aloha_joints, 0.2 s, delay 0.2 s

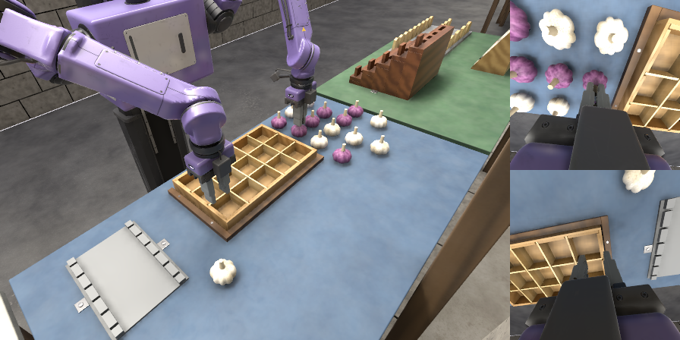R joints 127 26 39 99 -38 -68 65, 515 -160 95, 0 0 -100, 2 -100 0, 32. L joints 146 13 6 119 -20 -35 33, 434 247 55, 0 0 -100, 2 -100 0, 8. Torso joints 708. Base. Camera 933 -426 582, -55 51 -66, 71 70 -5
[2.545, 0.226, 0.099, 2.085, -0.348, -0.602, 0.569, 0.09, 2.220, 0.459, 0.676, 1.722, -0.662, -1.185, 1.131, 0.34, 0.708, 0.000, 0.000, 0.000]

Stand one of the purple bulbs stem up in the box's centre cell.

[2.671, 0.210, 0.169, 2.094, -0.247, -0.755, 0.631, 0.06, 2.068, 0.486, 0.703, 1.357, -0.583, -1.329, 0.892, 0.34, 0.709, 0.000, 0.000, 0.000]
